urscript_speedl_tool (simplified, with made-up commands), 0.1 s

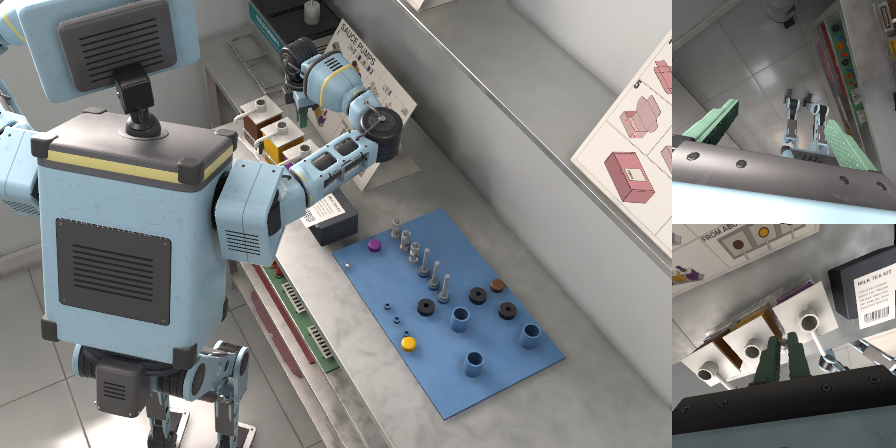R -73 1363 1522, 1 100 -1, 34 -1 -94, 12. L -561 1171 1469, 0 100 0, 97 0 -22, 110. Base. Camera 1578, 1 76 65, 100 -1 0

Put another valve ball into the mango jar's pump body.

right: speedl(in_tool([-0.089, -0.181, 0.028, 0.00, 0.00, 0.00]), a=5)
right: rq_move(255)
left: speedl(in_tool([0.000, 0.000, 0.000, 0.00, 0.00, 0.00]), a=5)
left: rq_move(0)
set_base([0.000, 0.000, 0.00])
